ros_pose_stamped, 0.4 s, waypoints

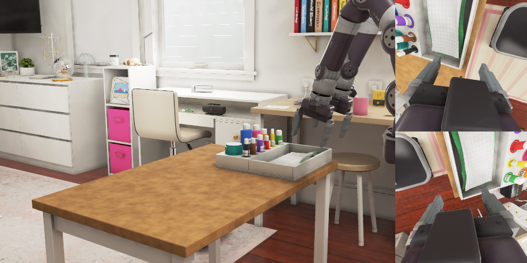R 392 -91 135, 25 0 -97, 97 -1 25, 94. L 392 80 135, 26 -1 -97, -97 1 -26, 94. Base. Camera -245 1557 465, 58 -79 -19, -81 -59 -2
right_pose: {position: {x: 0.3923, y: -0.0914, z: 0.1354}, orientation: {x: 0.707, y: 0.696, z: 0.088, w: 0.089}}
right_gripper: {position: 0.0940}
left_pose: {position: {x: 0.3923, y: 0.0804, z: 0.1349}, orientation: {x: -0.697, y: 0.705, z: -0.095, w: 0.090}}
left_gripper: {position: 0.0940}
base: {forward: 0.0000, left: 0.0000, turn_left: 0.000}

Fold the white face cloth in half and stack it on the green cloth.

right_pose: {position: {x: 0.3630, y: -0.0949, z: 0.1751}, orientation: {x: 0.709, y: 0.699, z: 0.068, w: 0.065}}
left_pose: {position: {x: 0.3630, y: 0.0845, z: 0.1743}, orientation: {x: -0.700, y: 0.707, z: -0.072, w: 0.068}}
base: {forward: 0.0000, left: 0.0002, turn_left: 0.000}
